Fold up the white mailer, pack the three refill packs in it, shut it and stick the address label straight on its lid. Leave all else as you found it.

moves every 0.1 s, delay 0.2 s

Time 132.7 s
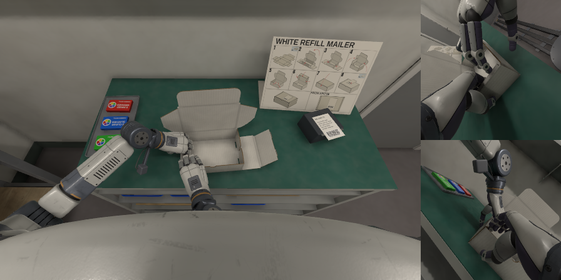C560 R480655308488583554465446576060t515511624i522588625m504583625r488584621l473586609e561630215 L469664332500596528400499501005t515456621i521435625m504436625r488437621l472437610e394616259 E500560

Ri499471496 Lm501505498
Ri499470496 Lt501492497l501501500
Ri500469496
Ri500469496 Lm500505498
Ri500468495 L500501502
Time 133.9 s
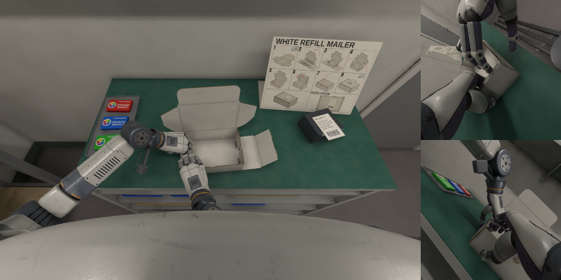C560 R479655308488583554465446576060t515511624i521587625m504583625r488584621l473586609e561630215 L470664332500596528400500501005t516456622i521435625m504436625r487437621l473438610e395616260 E500560

R503493500 L501501502500499500500t501493497i500504499m500504499
R506486500495499497500 L503501502500497500500t500499500i500501500m500501500r500499500
R512478503494496499500i500499500e515503517 L505501501500495500500t500502500i500498500m500498500r500498500l500498500
R524477506490491499500i501512503e533502530 L506501501500494500500t500504500i500496500m500496500r500496500l500496500
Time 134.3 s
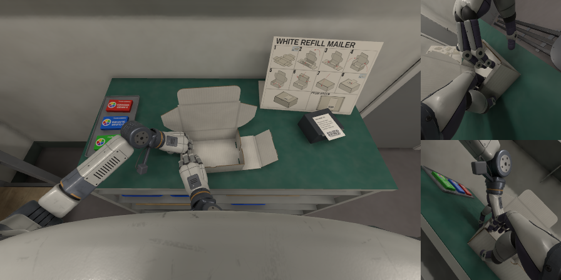C560 R480653307491585551464449578047t515511624i520562622m504583625r488584621l473586609e562630215 L470663332500596528400500501005t516456622i521435625m504436625r487437621l473438610e395616259 E500560

R533478510487488499500i501523505e546500542 L506500501500495500500t500513501i500491500m500491500r500492500l500489500
R538480511486487499500i501520503 L505500501500496500500t499531502i500480501m500483501r500482501l500482500
R540482512486487498500t500494500i500519501m500506500r500506500l500506499 L504500501500497500500t499541501i500475501m500477501r500476501l500475499
R542485514487488498500t500492500i500514500m500508500r500508500l500507498 L503501500499498501500t499528501i499484500m500483500
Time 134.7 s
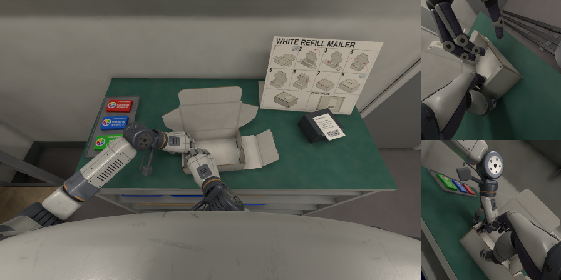C560 R488645309487591540455458579051t515511624i521570624m504583625r488584621l473586609e573631225 L472664332498596528400500494015t516461622i521431625m504432625r487433621l473433610e396618258 E500560

R544488517488489498500 L502501499t500513500
R547492520489490498500t500496500 L502501499499500501500t500501500i500501499l500497499
R549494522490490498500 L502501500499500501500m500499500
R550495523491491498500 L502501500
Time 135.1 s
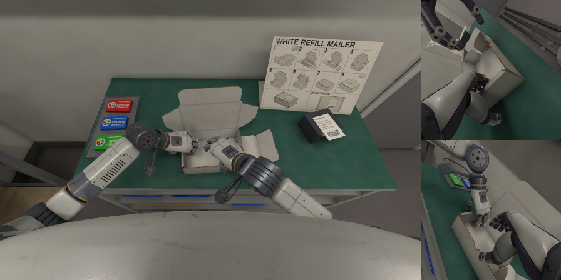C560 R508639315484597519439475575072t515503624i521590625m504591625r488591621l473590609e600621247 L473664332496596526400499491072t515497624i521409625m504410625r487409622l473409609e398619258 E500560

R551496524491492498500 L502501499498500501500
R551498524491493498500 L502501499
R552500523491494499500 L502501500
R552503520492496501500 L502501499499500501500
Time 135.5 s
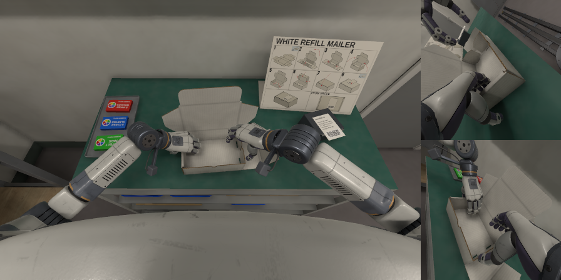C560 R525637323486599507430485570074t515502624i521591625m504591625r488592621l473589609e614607254 L473664332495597525400497491071t515496624i521410625m504410625r487409622l472407608e399619259 E500560

R553507517493499504500 L503501499
R551511513494503506500 L503500499498500501500
R548515510494506507500 L503501500
R541515507495509508500 L502500500
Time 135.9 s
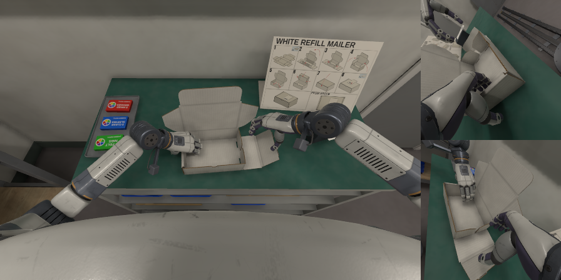C560 R550638331484598494427492568074t515502624i521591625m504591625r488592621l473589609e627591254 L475664331494597523400496491071t515496624i521410625m504410625r487409622l472407608e400619260 E500560

R533515505496511509500 L502501500499500501500
R523514503497513510500 L501501499498500501500
R515513501498515510500
R510511500499517509500 L499502499498500500500
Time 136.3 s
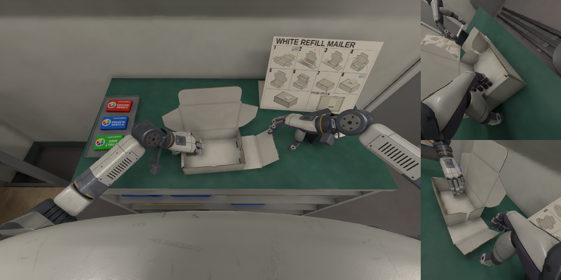C560 R564643334473596491435489576074t515502624i521591625m504591625r488592621l473589609e630588249 L475665331493597522401495491071t515496624i521410625m504410625r487409622l472407608e401620261 E500560

R506510499500517509500 L499503499497500500500
R504510499500517510500 L499505499
R504510500499517510500 L499508499
R504510500499517509500 L500511499499500500500
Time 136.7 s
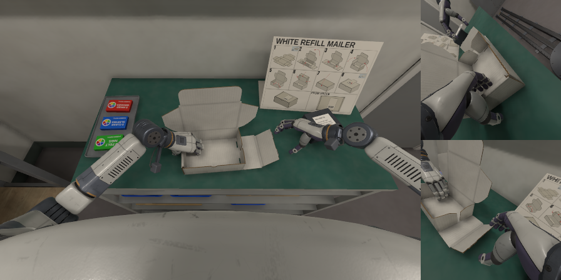C560 R568648335457590498459482589074t515502624i521591625m504591625r488592621l473589609e630588241 L475665331493598518401494491071t515496624i521410625m504410625r487409622l472407608e401620262 E500560

R504510499500517509500 L499512499
R504511499500517510500 Li500498501
R504511501499517510500 L498511500
R504512501499518510500 Li501496501
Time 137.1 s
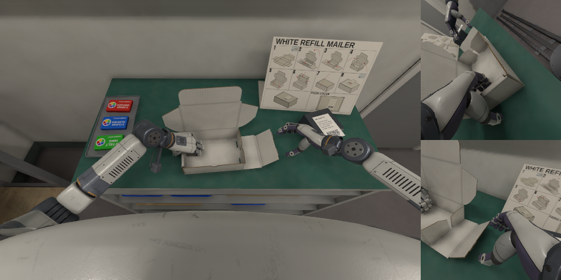C560 R570652335446583509484479596074t515502624i521591625m504591625r488592621l473589609e629590236 L476667331495598518400497492070t515496624i520412625m504410625r487409622l472407608e401620262 E500560

R504509501499515508500e497504492
R502506500500508505500 Li501495500
Li501494500
Li502494500
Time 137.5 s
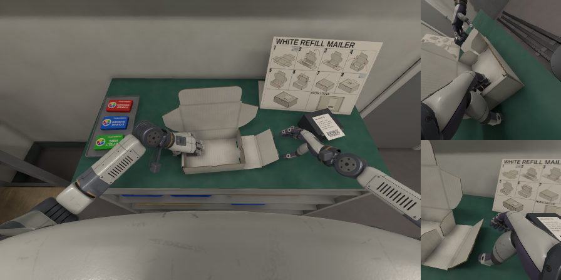C560 R571655335439576521508479598074t515502624i521591625m504591625r488592621l473589609e628592233 L476667331496598518400498492070t515496624i520412625m504410625r487409622l472407608e401620262 E500560

Li502494500
R501501502 Li502493500
hold
R498505502499500501500
R492517503499500503500 Li502492500
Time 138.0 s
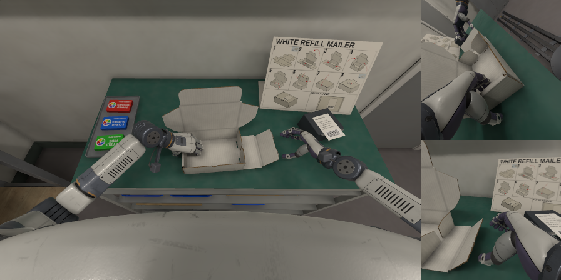C560 R571656335439576522509479597074t515502624i521591625m504591625r488592621l473589609e628592233 L476667331496598518400498492071t515496624i521412625m504410625r487409622l472407608e401620262 E500560

R485526503499498506500
R479525501501495507500 Li502492500
R477516500505494506500 Li502491500
R478508499510495505500
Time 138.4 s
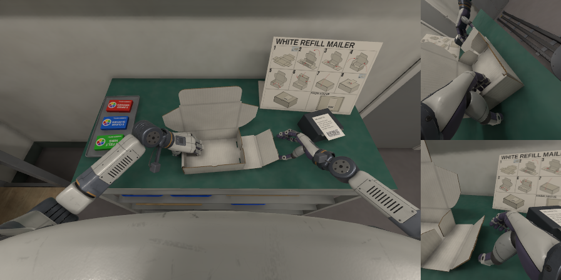C560 R567662336434572520508480598074t515502624i521591625m504591625r488592621l473589609e618606229 L476667331496598518400498492071t515496624i521412626m504410625r487409622l472407608e401620262 E500560

R482502497514497504500 Li502491499
R487498496517501503500 Li502490499
R489497495519503502500
R489496495520505502500
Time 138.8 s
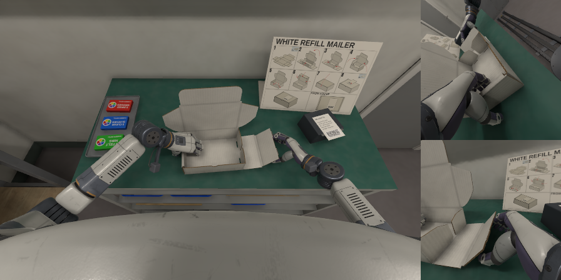C560 R559664335428565524504469595074t515502624i521591625m504591625r488592621l473589609e604617224 L476667331496598518400498492071t515496624i521411626m504410625r487409622l472407608e401620262 E500560

R487495496519506502500t500506500i500494500m500495500r500495500l499497500 Li502490499
R484493496517506500500l499497500e453512488
R482490498514503498500i500494500m500495500r500495500l499498500e471506492 Li501489498
R483489500512496495500t500501500i500498500m500499500r500496500l499501499
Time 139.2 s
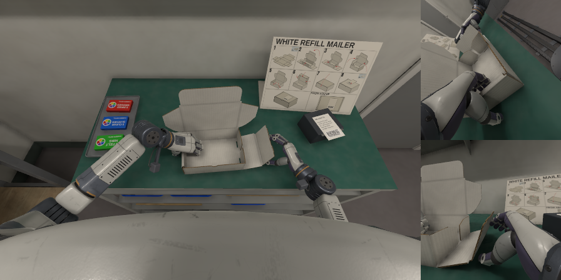C560 R553661333429552548512442581069t515505624i521589625m504589625r488589621l473586610e576628215 L475667331496598518400498492071t515496624i521411626m504410625r487409622l472407608e401620262 E500560

R486490502510490493500t500507500i500495500m500498500l499503498
R488491503510486492500t501516499i500491500m500496499l499503498
R488492503510485492500t502523498i501487500m500494499r500495500l499500498
R488493503509484491500t502517498i501491500 Li502489499
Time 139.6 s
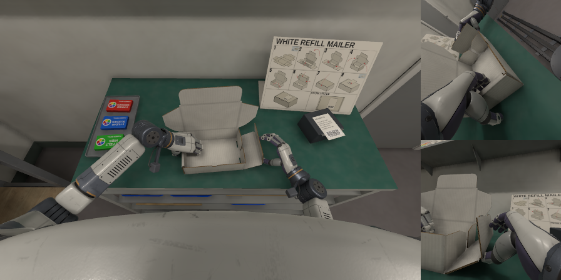C560 R547656332430549552502429570061t515510624i520585625m504586625r488585621l473582611e574629216 L475667331496598518400498492071t515496624i521410625m504410625r487409622l472407608e401620262 E500560

R488493504507483491500t501510499i500492500m500494500r500490500l500493498
R488495506503483490500t500502499i500494499m500494500r500490500l500492499
R488496506501483489500t500499500i500496499r500491500l500492500
R487496507500483488500t500497501i500496500m500497501r500494500l500494500 Li502489499
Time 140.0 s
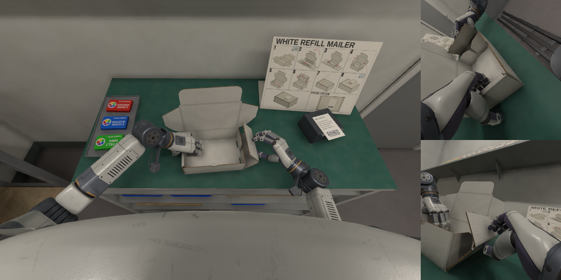C560 R542653333425552541478422559035t515527623i521575625m504579625r488577622l473579609e582628224 L475667331496598518400497492071t515496624i521410625m504410625r487409622l472407608e401620262 E500560

R487496507500483488500t500497501i500498500
R486497507500483488500t500488501i500508500m500507500r500513500l500513500e525491531
R486498508500485487500t500487501i501511501m500507500r500511500l500513500
R485499509501487485500t500488501i501512501m500508500r500511500l500510500
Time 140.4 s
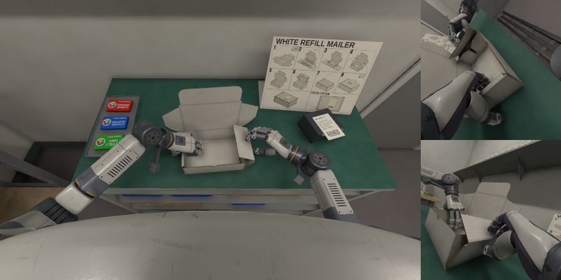C560 R536651334428565524452428550035t515524624i521572625m504575625r488570622l473572609e592625236 L475667331496598518400497492071t515496624i521410625m504410625r487409622l472407608e401620262 E500560

R489499507501492488500i500505500m500506500r500505500l500504500 Li502488499
Rl500502500
R500501502
R500501502500500500500
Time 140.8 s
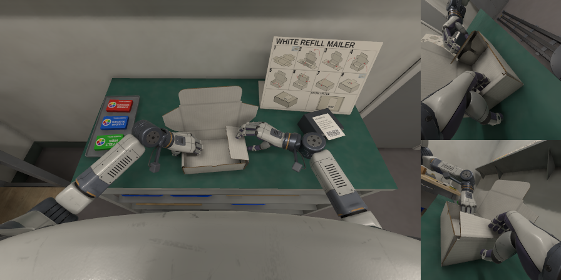C560 R532651336437576514433437540058t515511625i521584626m504584625r488583622l472585610e597623244 L475667331496598518400497492071t515496624i521410625m504410625r487409622l472407608e401620262 E500560

Rm499500501
hold
L500501502500500500500i502488499
Rm500499500
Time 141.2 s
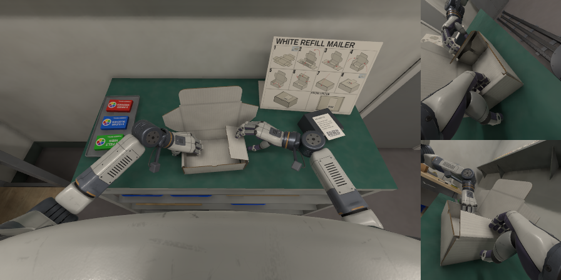C560 R532651336437576515433437540060t515510625i521584625m504586625r488584622l472586609e597623244 L475666331496598518400497492071t515496624i521410625m504410625r487409622l472407608e401620262 E500560

R501501501m500498500 Li500498500
R501501500 Li499508501
Rm500497500 Li498511501
Li499510501
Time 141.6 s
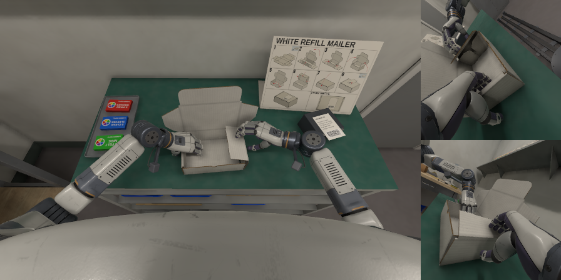C560 R532651336437576515433437540059t515510625i521584625m504585625r488584622l472586609e597622243 L475667331497598517400498492077t515496624i523399625m504410625r487409622l472407608e401619261 E500560

R498501500500499499500 L500501500i499508500
R496501499500499497500m501497500
R492500500501497493500m501497500 Li499505500
R487500504502494488500m501496500 Li500503500
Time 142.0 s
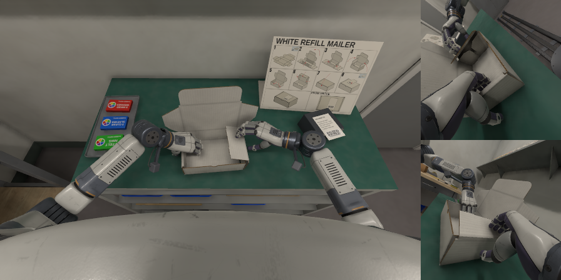C560 R532651336437577514433437540059t515510625i521584625m503585625r488584622l472586609e597623244 L475666331496598518400498492072t515496624i521409625m504410625r487409622l472407608e401619261 E500560

R486500506505490487500
R490500504509488490500 Li501501500
R493501500512487495500
R494501499514487498500m500501500 Li500500501
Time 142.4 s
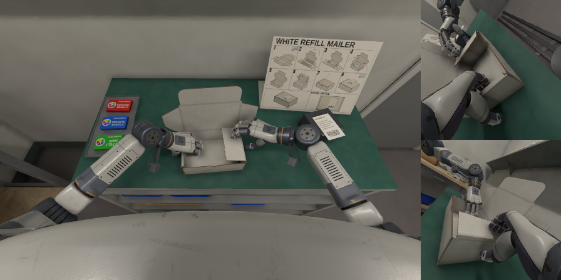C560 R527651337448584513421447530057t515510625i521584625m504581625r488584622l472586609e599621251 L475666331496598518400498492070t515496624i521412625m504410625r487409622l472407608e401619261 E500560

R494501498515486499500 Li500499500
R494500498515486499500 Li500499500
R496501499512489499500m500501500 Li500498500
hold
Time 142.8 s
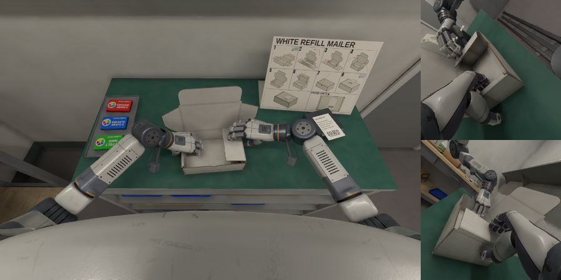C560 R525651337448583519416446507058t515510625i521584625m504582625r488584622l472586609e597621253 L475666331496598518400498492070t515496624i521412626m504410625r487409622l472407608e401619261 E500560

Ri501499500m500501500 Li501498500
hold
Rt499501499 Li501497500
R499501500500499499500
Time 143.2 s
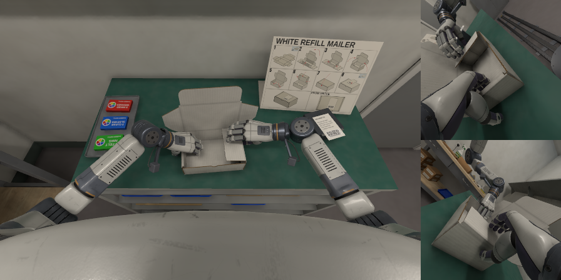C560 R524651337447582523416447493059t515509625i521584625m504583625r488584622l472586609e596621255 L475666331496598518400498492071t515496624i521412625m504410625r487409622l472407608e401619261 E500560

R497503500501499492500t499502499
R495505500502500484500i500498501 Li500497500
R493507500502500480500 Li500497500
R493508500502500479500
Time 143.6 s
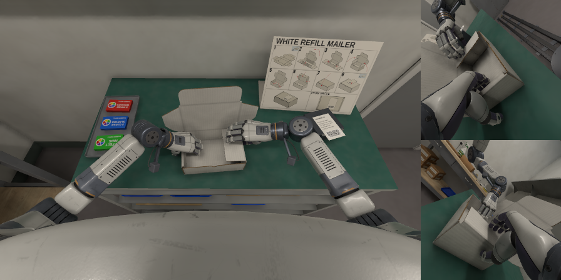C560 R523652337456586524410456492058t515510624i521583625m504583625r488584622l472586609e598620256 L475666331496598518400498492071t515496624i521411626m504410625r487409622l472407608e401619261 E500560

R494510500502500480500 Li501497500
R495511500502500481500t501502501m500495500r500495500l500496500
R497510500501500486500i500501499
R499508500501500490500r500495500l500496500
